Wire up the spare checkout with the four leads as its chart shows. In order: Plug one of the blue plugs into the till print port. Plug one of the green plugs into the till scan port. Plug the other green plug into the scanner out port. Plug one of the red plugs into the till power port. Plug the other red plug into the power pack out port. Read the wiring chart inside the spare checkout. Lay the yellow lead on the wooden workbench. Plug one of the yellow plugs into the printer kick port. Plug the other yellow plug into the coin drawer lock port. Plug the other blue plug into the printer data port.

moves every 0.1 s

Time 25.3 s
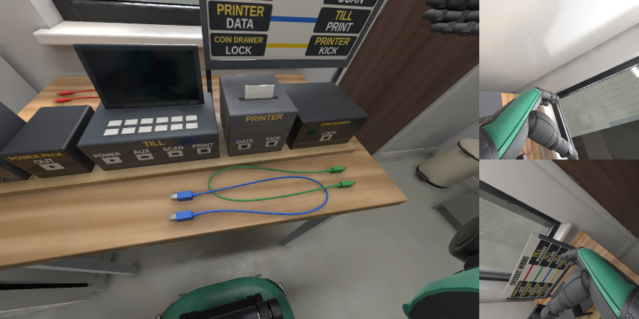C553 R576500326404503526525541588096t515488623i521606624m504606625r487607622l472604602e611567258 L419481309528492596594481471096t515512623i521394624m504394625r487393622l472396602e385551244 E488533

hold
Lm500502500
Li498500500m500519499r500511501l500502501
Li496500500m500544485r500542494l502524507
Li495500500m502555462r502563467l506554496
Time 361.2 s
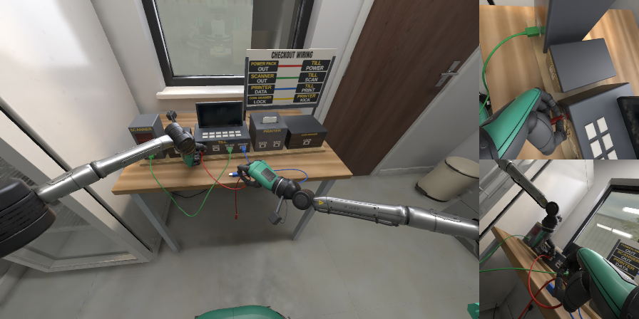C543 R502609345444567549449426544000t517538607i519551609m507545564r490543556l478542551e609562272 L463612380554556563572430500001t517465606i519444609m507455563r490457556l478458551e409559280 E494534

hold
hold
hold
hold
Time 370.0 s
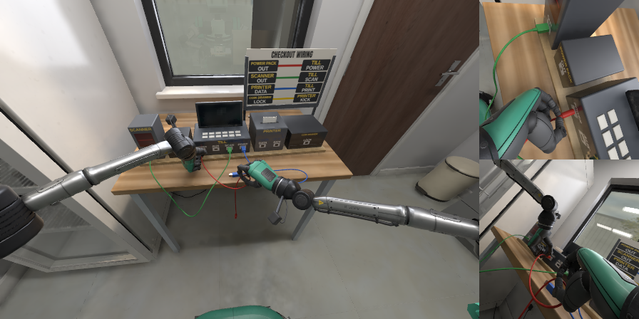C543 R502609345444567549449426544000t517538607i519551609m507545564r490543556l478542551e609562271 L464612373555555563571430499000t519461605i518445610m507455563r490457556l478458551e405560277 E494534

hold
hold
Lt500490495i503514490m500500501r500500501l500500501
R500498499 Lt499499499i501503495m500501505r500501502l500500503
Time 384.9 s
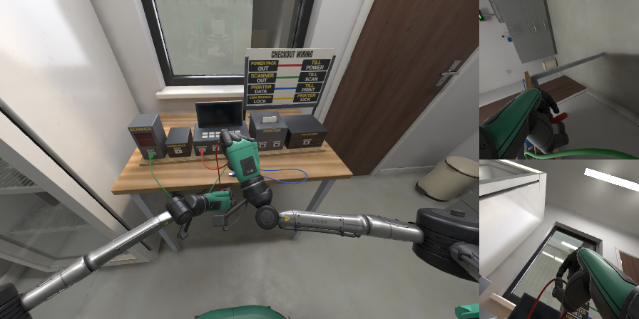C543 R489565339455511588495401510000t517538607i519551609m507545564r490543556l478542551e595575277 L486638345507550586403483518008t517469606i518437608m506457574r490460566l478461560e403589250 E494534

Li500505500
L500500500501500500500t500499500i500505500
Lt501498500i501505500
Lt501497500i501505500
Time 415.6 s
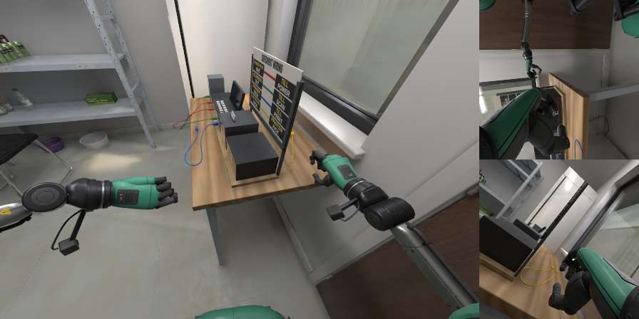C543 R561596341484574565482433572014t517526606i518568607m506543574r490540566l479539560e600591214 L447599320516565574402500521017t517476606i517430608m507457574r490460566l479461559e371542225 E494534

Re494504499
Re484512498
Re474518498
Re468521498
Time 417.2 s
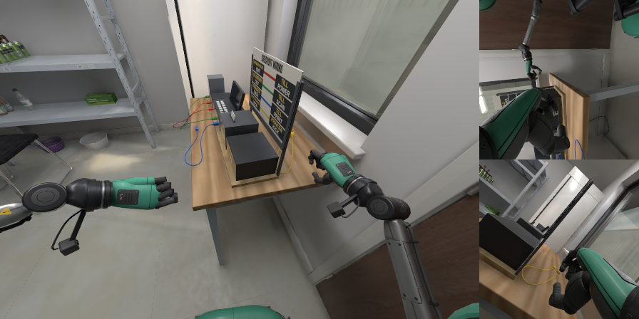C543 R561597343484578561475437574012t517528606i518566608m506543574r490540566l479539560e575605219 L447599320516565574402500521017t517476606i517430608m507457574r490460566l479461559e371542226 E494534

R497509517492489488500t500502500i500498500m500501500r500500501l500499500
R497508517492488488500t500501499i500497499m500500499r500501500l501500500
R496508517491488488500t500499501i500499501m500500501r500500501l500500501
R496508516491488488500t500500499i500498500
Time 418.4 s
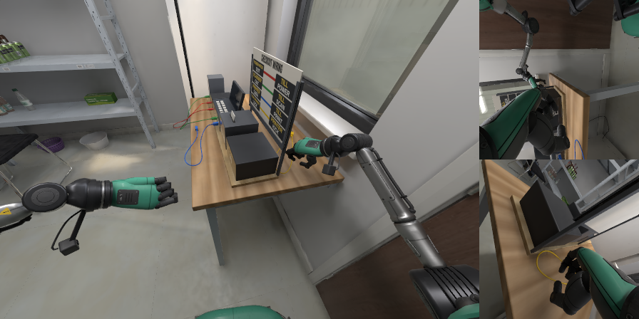C543 R557609362507596526421490561008t517531606i518564608m506543574r490540566l479539559e594590260 L447599320515565574402500521017t517476606i517430608m507457574r490460566l479461559e371542225 E494534

R497506512494491491500
R498503507496495495500
hold
R500500500
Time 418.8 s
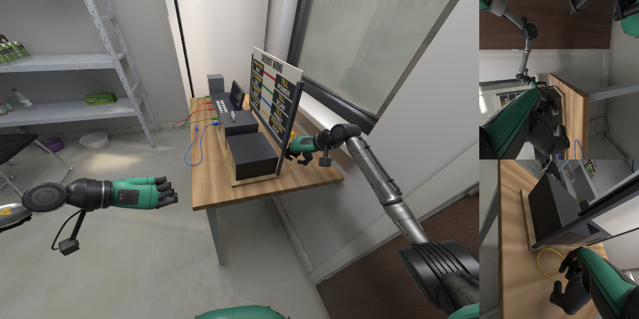C543 R557611365513597520416500554008t517531606i518564608m506543574r490540566l479539559e592586268 L447599320516565574402500521017t517476606i517430608m507457574r490460566l479461559e371542225 E494534

hold
hold
R498507501
R497514502
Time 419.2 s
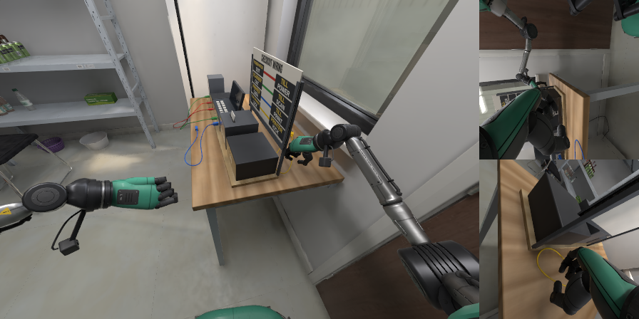C543 R557611365513597520416500554008t517531606i518564608m506543574r490540566l479539559e592587267 L447599320516565574402500521017t517476606i517430608m507457574r490460566l479461559e371542225 E494534

R496519502
R497518502
R497518502
R497517501
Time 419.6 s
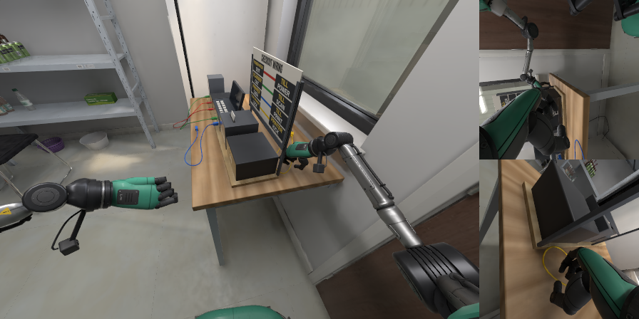C543 R555619366513597520416500554008t517531606i518564608m506543574r490540566l479539559e590588267 L447599320516565574402500521017t517476606i517430608m507457574r490460566l479461559e371542225 E494534

R498511501
hold
hold
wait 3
R500501500
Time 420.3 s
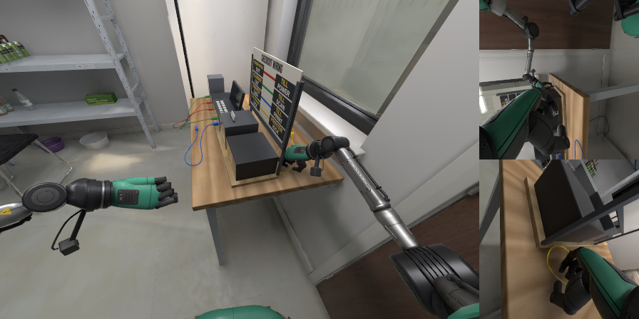C543 R555622367513597520416500554008t517531606i518564608m506543574r490540566l479539559e590589267 L447599320516565574402500521017t517476606i517430608m507457574r490460566l479461559e371542225 E494534

hold
R500502499
R500502499
R500502500
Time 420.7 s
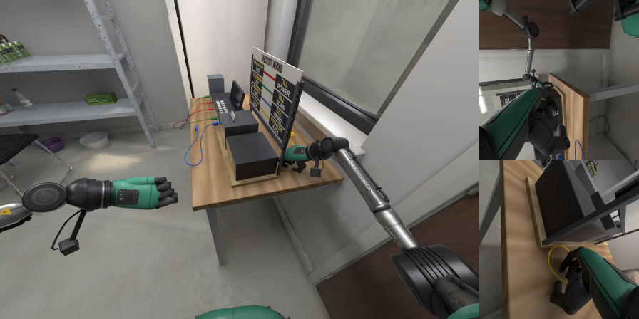C543 R555623366513597520416500554008t517531606i518564608m506543574r490540566l479539559e590589266 L447599320516565574402500521017t517476606i517430608m507457574r490460566l479461559e371542225 E494534

R500502500
hold
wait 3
R500501500
R500502500i499500500
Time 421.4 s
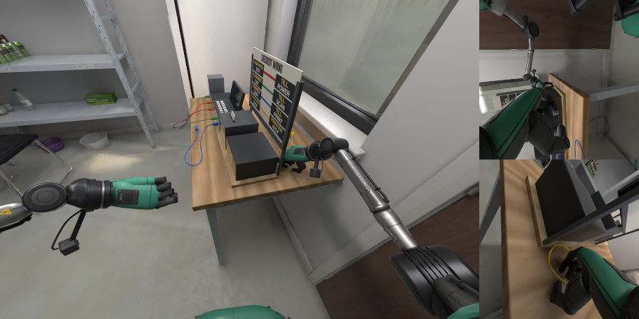C543 R555623367513597521416500554008t517531606i518564608m506543574r490540566l479539559e589589266 L447599320516565574402500521017t517476606i517430608m507457574r490460566l479461559e371542225 E494534

R500503500
hold
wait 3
Rt500505500i500496501
hold
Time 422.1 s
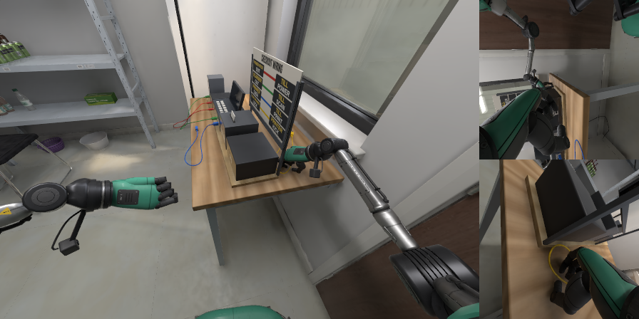C543 R555623367513597521416499554005t517533606i518562607m506543574r490540566l479539559e589589266 L447599320516565574402500521017t517476606i517430608m507457574r490460566l479461559e371542225 E494534

hold
Ri500496500
Ri500496501
Rt500501501i500496501
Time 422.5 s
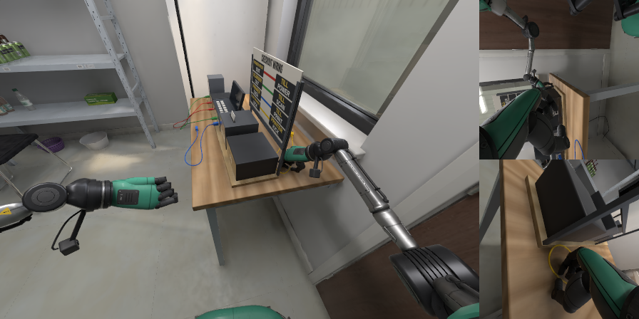C543 R555623367513597521416499554000t517536606i518558607m506543574r490540566l479539559e589589266 L447599320516565574402500521017t517476606i517430608m507457574r490460566l479461559e371542225 E494534

Rt500502500i500496501
R501502499t500503500i500496500
Ri500496500
Rt500503500i500496500
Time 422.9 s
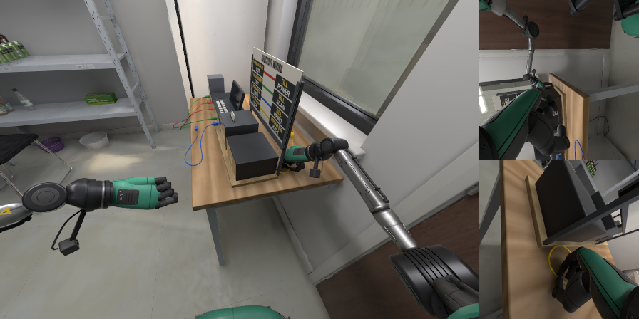C543 R555623367513597521416499554000t517539606i519553607m506543574r490540566l479539559e589589266 L447599320516565574402500521017t517476606i517430608m507457574r490460566l479461559e371542225 E494534

Rt500503500i500496500
Rt500504500i500496500
Rt500504500
Rt500501499i500499500
Rt501505497i501496497m500500499r500500499l500500499
R500499500t501508495i501492495m500500497r500500497l501500497
R501495500t501511494i502490494
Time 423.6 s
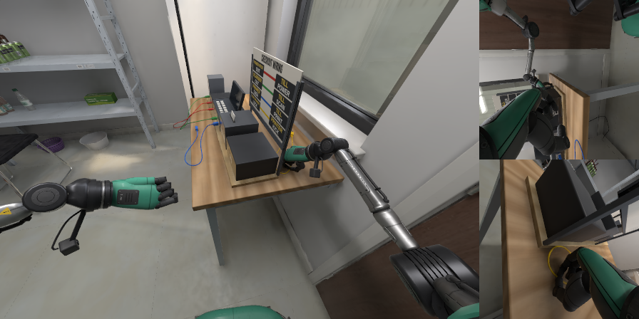C543 R555623366513597520416500554000t517540607i519553608m507543573r490540564l479539558e589589266 L447599320516565574402500521017t517476606i517430608m507457574r490460566l479461559e371542225 E494534

R503489501m500500497r500500497l501501497
R504485501t501508495i501493496m500500497r500500497l501500498
R503483501t501505497i501495497m500500497l500500498
R502483500m500500497r500500497l500500498
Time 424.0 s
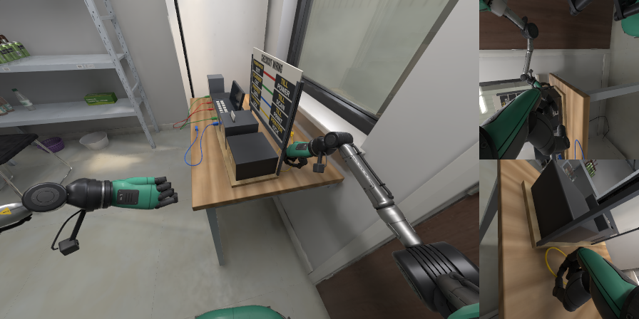C543 R556617367513597520416500554000t517540607i519553608m507544569r490540561l479539555e590588267 L447599320516565574402500521017t517476606i517430608m507457574r490460566l479461559e371542225 E494534

R501484500500499500500m500500497l500500498
R501490500m500500497r500501497l500501498
Rm500500497
Rl500501499
R500499500m500501498r500501499l500501499
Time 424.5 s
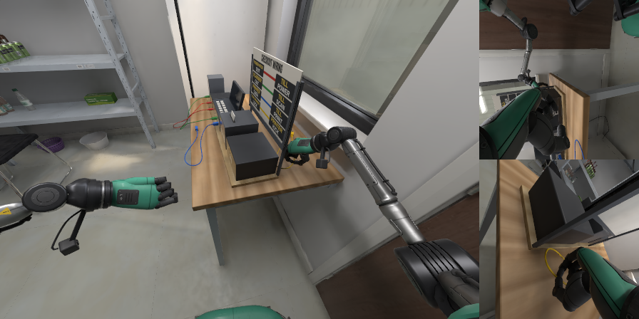C543 R556614367513597521416500554000t518540607i519553608m507544565r490541558l479541552e591587268 L447599320516565574402500521017t517476606i517430608m507457574r490460566l479461559e371542225 E494534

hold
R501492501502502500500r499501499
R502481501505504502500r499501499
R503471502509506504500
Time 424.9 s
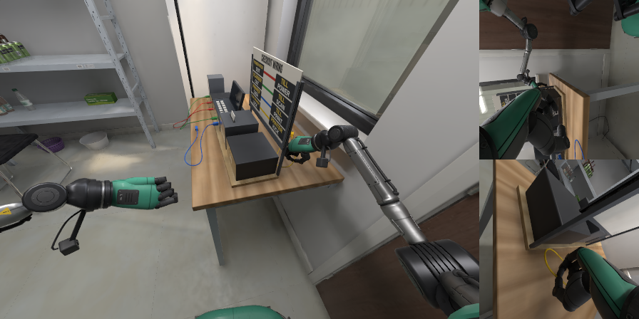C543 R557611367513596523417498556000t518540607i519553608m507545564r490542557l478541552e592587268 L447599320516565574402500521017t517476606i517430608m507457574r490460566l479461559e371542225 E494534

R503468503511506507500
R503471504513506510500
R504474506514506512500
R504477506515507512500
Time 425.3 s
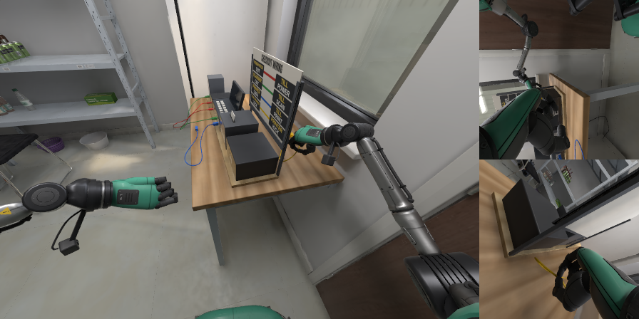C543 R558599370504592539424478561000t518540607i519553608m507545564r490542557l478541552e594589263 L447599320516565574402500521017t517476606i517430608m507457574r490460566l479461559e371542225 E494534

R504477506515507513500t501507496i501494496r500501499
R503478506515507513500t501506497i501494497m500500499
R503478506515506513500t501507496i501494496l500500499
R503478506515506513500i501493496
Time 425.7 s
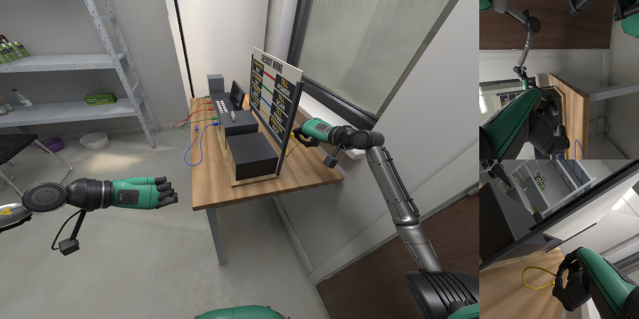C543 R558589373493582557435453560000t518540607i520553608m507545563r490543556l478541551e591593257 L447599320516565574402500521017t517476606i517430608m507457574r490460566l479461559e371542225 E494534

R503478507515506513500e484514490
R503478507515507513500t501508495
R502479506515507513500t500507496i500494496
R503478506515507512500t500508495i500493495
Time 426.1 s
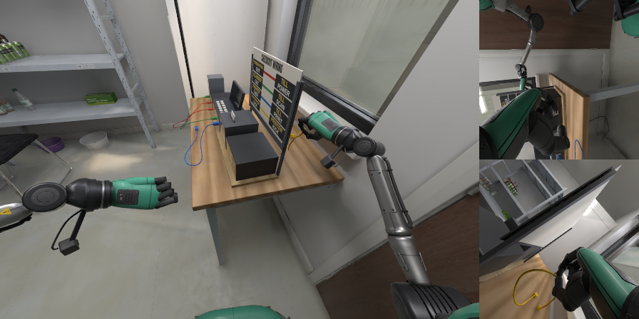C543 R559580376486566573451431553000t518540607i520553608m507545563r490543556l478541551e585598253 L447599320516565574402500521017t517476606i517430608m507457574r490460566l479461559e371542225 E494534

R503479507515507512500t501507496i501494496
R502477507515506513500t501506497i501495497
R502475508514505513500
R502472508512504511500t501505497
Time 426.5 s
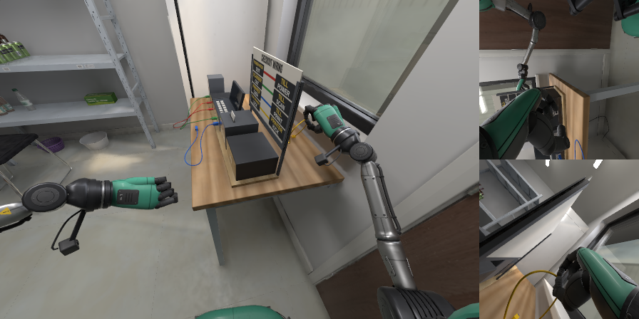C543 R560570380482547586468414541000t517540607i519553608m507545563r490543556l478541551e580601253 L447599320516565574402500521017t517476606i517430608m507457574r490460566l479461559e371542225 E494534

R502468508510502509500
R501465508507500507500e493496516
R502464508505499506500m500500501l501500501
R501464508504499505500r500500501
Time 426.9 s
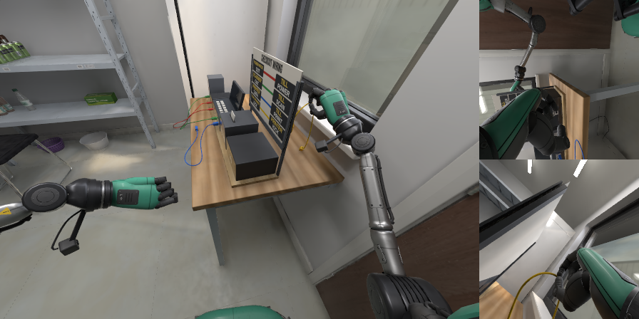C543 R561556383479536591479408531000t517540607i519553608m507545563r490543556l478541551e577600259 L447599320516565574402500521017t517476606i517430608m507457574r490460566l479461559e371542225 E494534

R501464508505499505500
R501464507505498505500
R501465507505498506500
R502464508504498506500
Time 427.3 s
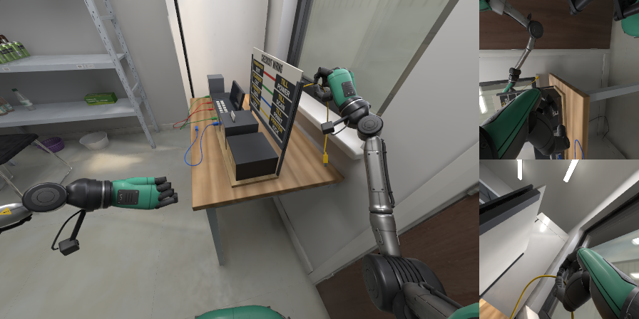C543 R561542387474528592485404525000t517540607i519553608m507545564r490543557l479541552e577596266 L447599320516565574402500521017t517476606i517430608m507457574r490460566l479461559e371542225 E494534

R501464508504499506500
R501464507504499505500e493488520
R501464506505499505500e493488519
R501464503505499504500e495488517
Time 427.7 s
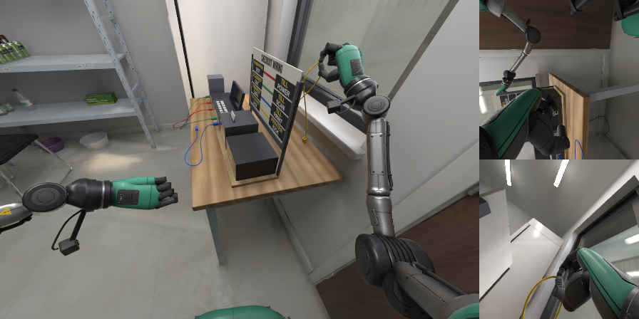C543 R561527390471521593492402519000t517540607i519553608m507545564r490543557l479541552e575591274 L447599320516565574402500521017t517476606i517430608m507457574r490460566l479461559e371542225 E494534

R501466499505499504500
R500468495505500503500
R500469492505500502500
R500470491505500501500
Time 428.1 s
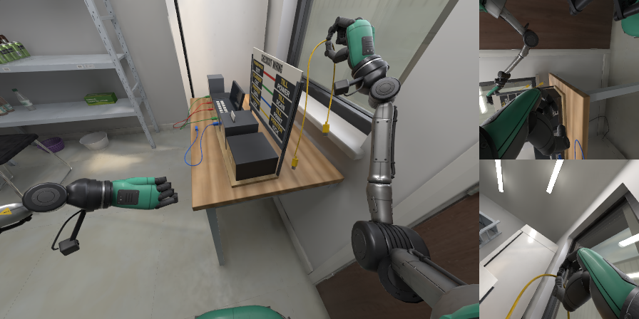C543 R561514389469513594495401513000t517540607i519553608m507545564r490543557l479541552e574587279 L447599320516565574402500521017t517476606i517430608m507457574r490460566l479461559e371542225 E494534

R500470491505500502500
R500477493504500502500
hold
R500497499501500500500
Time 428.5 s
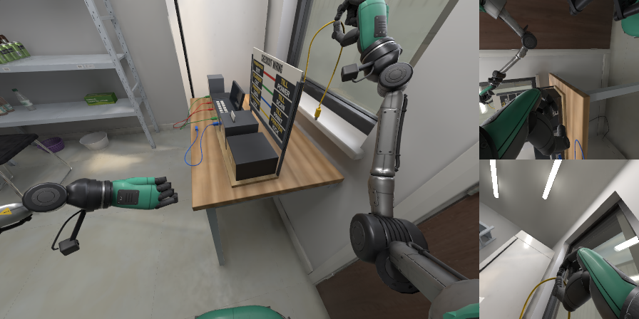C543 R561505386469508595498400507000t517540607i519553608m507545564r490543557l479541552e573585282 L447599320516565574402500521017t517476606i517430608m507457574r490460566l479461559e371542225 E494534

hold
hold
hold
hold
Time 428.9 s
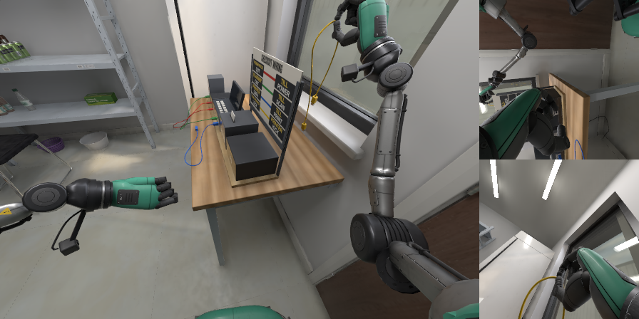C543 R561505386469508595497400507000t517540607i519552608m507545564r490543557l479541552e573585281 L447599320516565574402500521017t517476606i517430608m507457574r490460566l479461559e371542225 E494534

hold
hold
R500499499
hold
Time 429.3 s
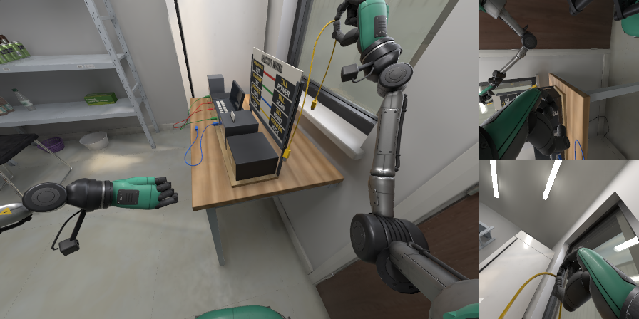C543 R561505386469508595497400507000t517540607i519552608m507545564r490543557l479541552e573585281 L447599320516565574402500521017t517476606i517430608m507457574r490460566l479461559e371542225 E494534

hold
hold
hold
R500500500
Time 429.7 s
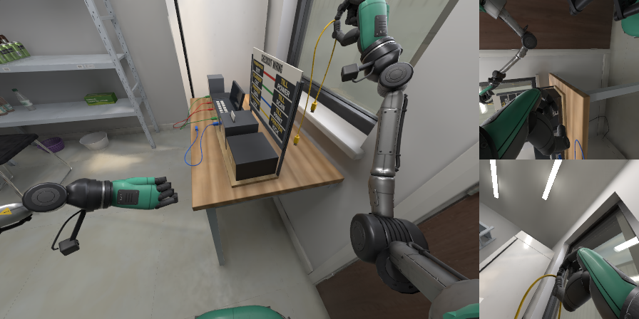C543 R561505386469508595497400507000t517540607i519552608m507545564r490543557l479541552e573585281 L447599320516565574402500521017t517476606i517430608m507457574r490460566l479461559e371542225 E494534

hold
hold
hold
hold
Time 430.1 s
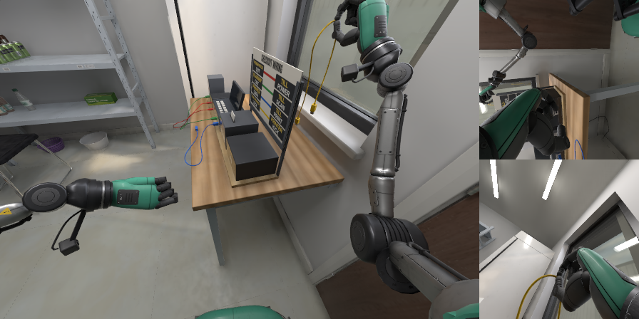C543 R561505386469508595497400507000t517540607i519552608m507545564r490543557l479541552e573585281 L447599320516565574402500521017t517476606i517430608m507457574r490460566l479461559e371542225 E494534

hold
hold
hold
hold
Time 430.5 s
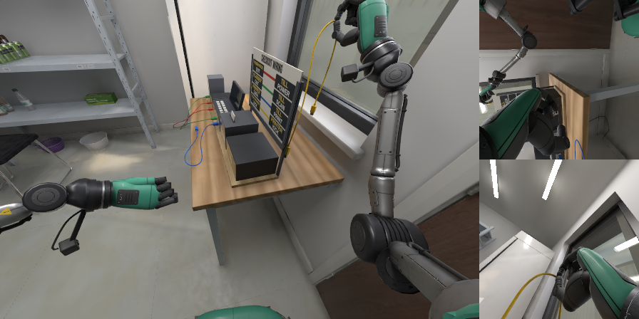C543 R561505386469508595497400507000t517540607i519552608m507545564r490543557l479541552e573585281 L447599320516565574402500521017t517476606i517430608m507457574r490460566l479461559e371542225 E494534

hold
hold
hold
Lt500501502i499498503
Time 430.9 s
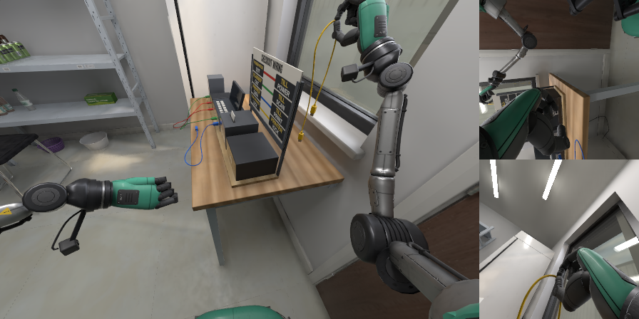C543 R561505386469508595497400507000t517540607i519552608m507545564r490543557l479541552e573585281 L447599320516565574402500521017t517476606i517430608m507457574r490460566l479461559e371542225 E494534

Lt501508511i498490512
Lt502521517i498476516
Lt499530514i499469511
Lt500527506i501480504
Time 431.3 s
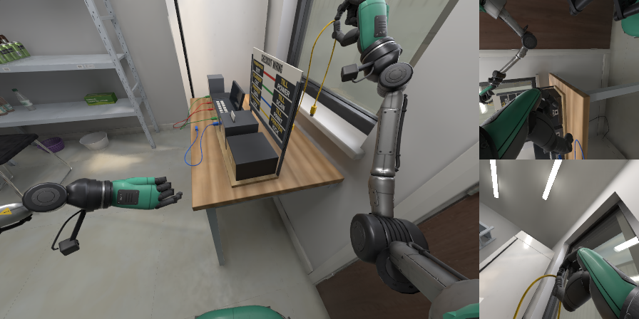C543 R561505386469508595497400507000t517540607i519552608m507545564r490543557l479541552e573585281 L447599320516565574402500521049t518496623i514405625m507457574r490460566l479461559e371542225 E494534

Lt498515500i501490499
Lt498507498i501497499
Lt498503499
hold
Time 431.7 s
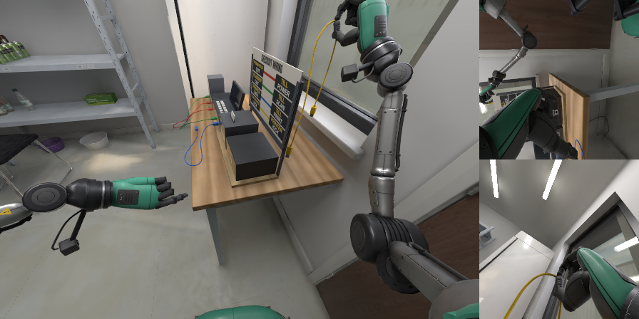C543 R561505386469508595497400507000t517540607i519552608m507545564r490543557l479541552e573585281 L447599320516565574402500521071t516512623i516395624m507457574r490460566l479461559e371542225 E494534

Li500499500
hold
hold
hold
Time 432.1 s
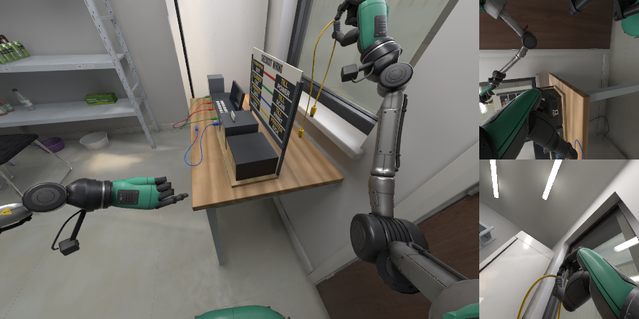C543 R561505386469508595497400507000t517540607i519552608m507545564r490543557l479541552e573585281 L447599320516565574402500521072t515513623i516394624m507457574r490460566l479461559e371542225 E494534

hold
hold
hold
hold
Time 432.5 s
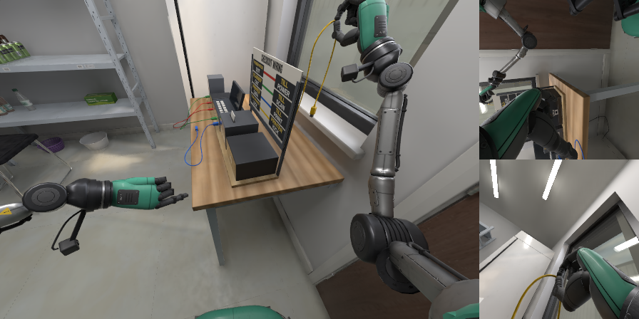C543 R561505386469508595497400507000t517540607i519552608m507545564r490543557l479541552e573585281 L447599320516565574402500521072t515513623i516394624m507457574r490460566l479461559e371542225 E494534

hold
hold
hold
hold
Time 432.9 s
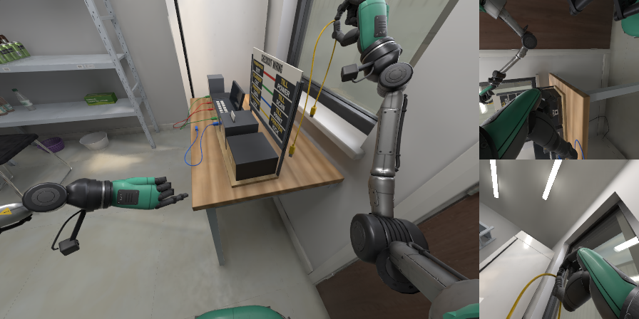C543 R561505386469508595497400507000t517540607i519552608m507545564r490543557l479541552e573585281 L447599320516565574402500521072t515513623i516394624m507457574r490460566l479461559e371542225 E494534

hold
hold
hold
hold
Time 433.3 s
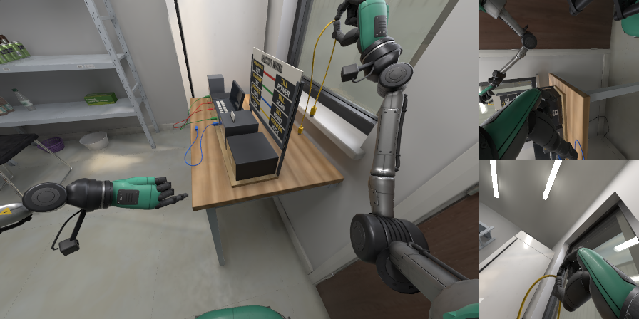C543 R561505386469508595497400507000t517540607i519552608m507545564r490543557l479541552e573585281 L447599320516565574402500521072t515513623i516394624m507457574r490460566l479461559e371542225 E494534

B499503495
B498510486
B497518475
B497526465
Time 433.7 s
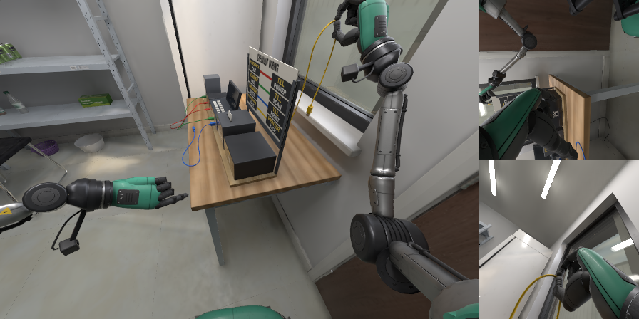C543 R562505386469507595498400507000t517540607i519552608m507545564r490543557l479541552e572585281 L447599320515566574402500521072t515513623i516394624m507457574r490460566l479461559e370542225 E494534

B496534454
B495541444
B494547436
B494552429
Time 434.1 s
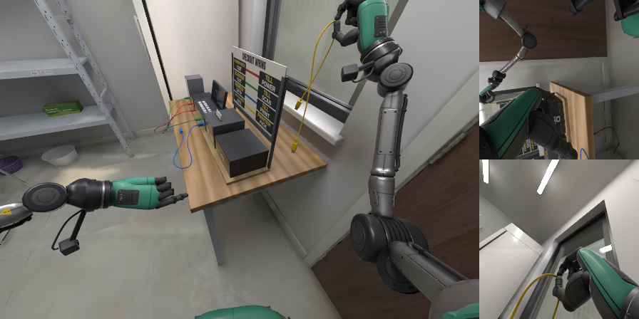C543 R561505386469508595497400507000t517540607i519552608m507545564r490543557l479541552e573585281 L447599320515566574402500521072t515513623i516394624m507457574r490460566l479461559e371542225 E494534

B494556423
B494558419
B494560417
B494561416
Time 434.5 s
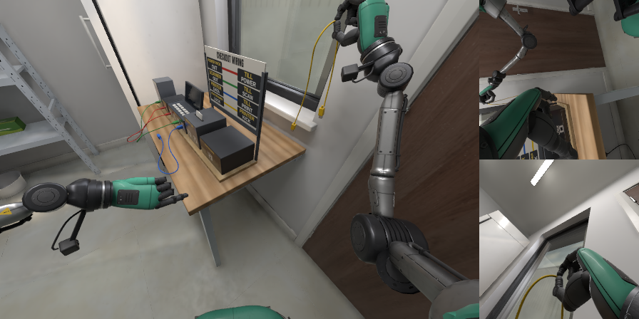C543 R561505386469507595497400507000t517540607i519552608m507545564r490543557l479541552e573585282 L447599320516565574402500521072t515513623i516394624m507457574r490460566l479461559e371542226 E494534

B494561417
B494559420
B495556424
B495551430
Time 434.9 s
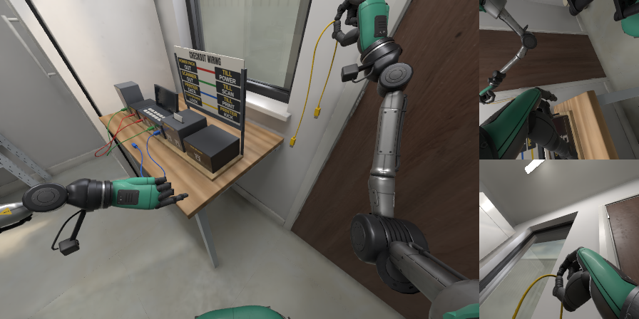C543 R561505386469507595497400507000t517540607i519552608m507545564r490543557l479541552e574585282 L447599320516565574402500521072t515513623i516394624m507457574r490460566l479461559e371542226 E494534

B495546437
B495539445
B495533454
B496525465
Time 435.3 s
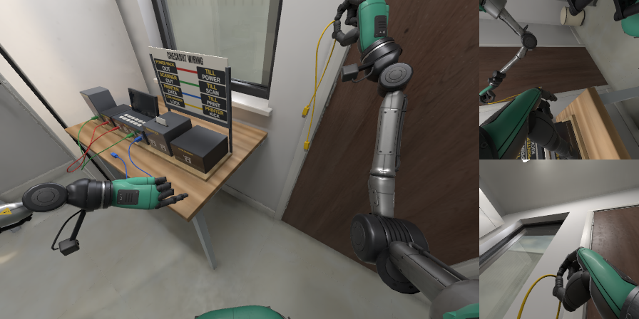C543 R561505386469508595497400507000t517540607i519552608m507545564r490543557l479541552e574585282 L447599320516565574402500521072t515513623i516394624m507457574r490460566l479461559e371542226 E494534

B497518477
B499509488
B499504495
B499505496
